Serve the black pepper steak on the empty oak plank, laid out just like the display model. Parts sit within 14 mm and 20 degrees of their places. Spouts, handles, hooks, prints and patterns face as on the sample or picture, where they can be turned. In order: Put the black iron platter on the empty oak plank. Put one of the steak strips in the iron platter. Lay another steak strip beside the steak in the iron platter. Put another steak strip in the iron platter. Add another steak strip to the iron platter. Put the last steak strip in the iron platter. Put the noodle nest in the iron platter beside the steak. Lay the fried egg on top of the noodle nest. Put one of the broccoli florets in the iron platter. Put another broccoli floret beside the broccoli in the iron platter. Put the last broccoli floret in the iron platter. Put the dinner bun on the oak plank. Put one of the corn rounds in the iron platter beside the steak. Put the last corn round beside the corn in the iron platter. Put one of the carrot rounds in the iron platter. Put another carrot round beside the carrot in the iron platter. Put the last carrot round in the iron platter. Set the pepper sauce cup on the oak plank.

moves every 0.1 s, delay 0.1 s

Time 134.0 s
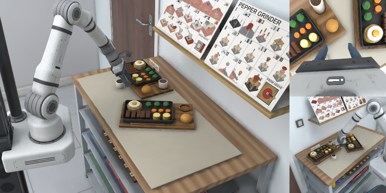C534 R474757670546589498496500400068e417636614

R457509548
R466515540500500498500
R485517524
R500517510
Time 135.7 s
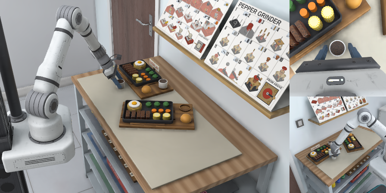C534 R464773688550587498495500400068e414650634

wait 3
R500500500500500500497
hold
hold
R500491500500500500496
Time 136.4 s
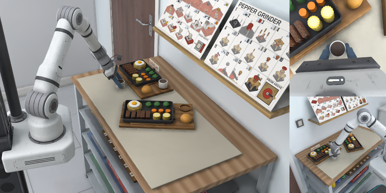C534 R465773688550587498496500400049e414650634

R502481498
R512470492
R524467484500500500506
R535471477
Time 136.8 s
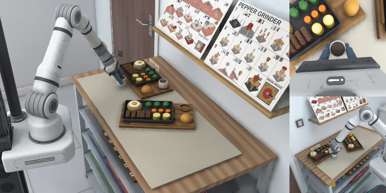C534 R468765686550587498496500400049e414647630

R540479473
R543486472
R544490472
R544493471
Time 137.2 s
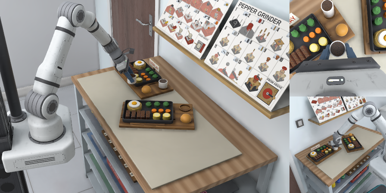C534 R484757675550587498496500400048e419641620

R544495471
R544496471
R544497471
R545498471
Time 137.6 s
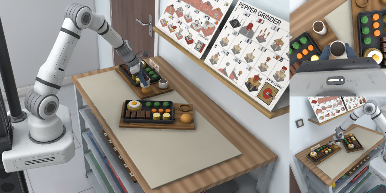C534 R502756663550587498496500400048e427640614

R545499471
R544500471
R544500471
R544500470
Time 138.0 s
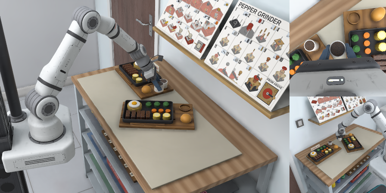C534 R520756651549587498496500400048e436642608

R545501471
R544503471
R544504472
R542508473
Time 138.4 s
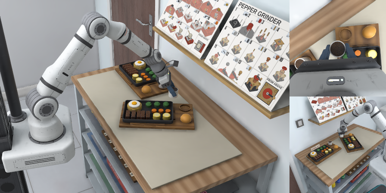C534 R539757639549587498496500400048e446646603

R537512475
R524516484
R510515493
R501510500
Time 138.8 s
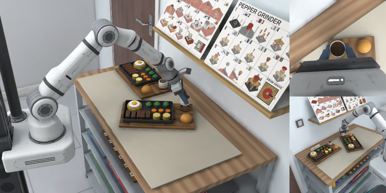C534 R552762630549587498496500400048e455653599

hold
hold
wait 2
R499504500
R499508499499500500500
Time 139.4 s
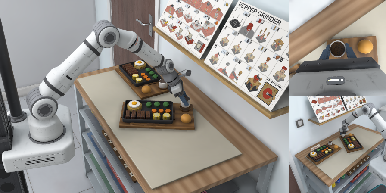C534 R552764631550587498496500400048e457655600

R499510499
R500509500
R500508500
R500506500
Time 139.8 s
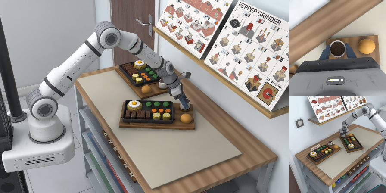C534 R551768630550587497496499400048e458656600

R500503500
hold
hold
R500500500500500500510
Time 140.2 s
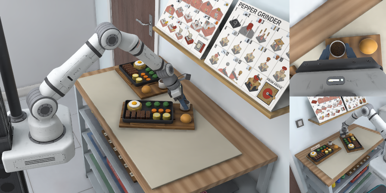C534 R551770630550587497496500400048e459657601

R500500500500500500505
hold
hold
R499498500
R499490500
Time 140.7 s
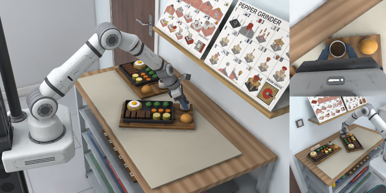C534 R551770630550587497496500400053e459658601

R499480500500500500503
R496466498
R492454496500500500526
R485449492
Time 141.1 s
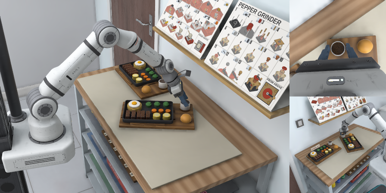C534 R551762630550587497496499400053e455653599

R480453490
R481465490
R486477493
R493489496
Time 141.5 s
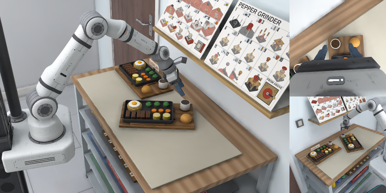C534 R544744627550586498496500400075e444642594

hold
hold
hold
hold
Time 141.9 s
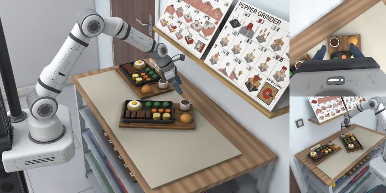C534 R542741626550587497496499400079e442640593

hold
hold
hold
hold
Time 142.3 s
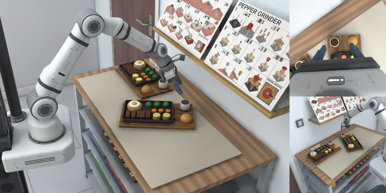C534 R542741626550587497496499400079e442640593

hold
hold
hold
hold
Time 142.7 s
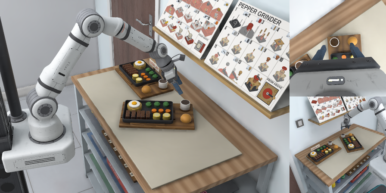C534 R542741626550587497496499400079e442640593

done
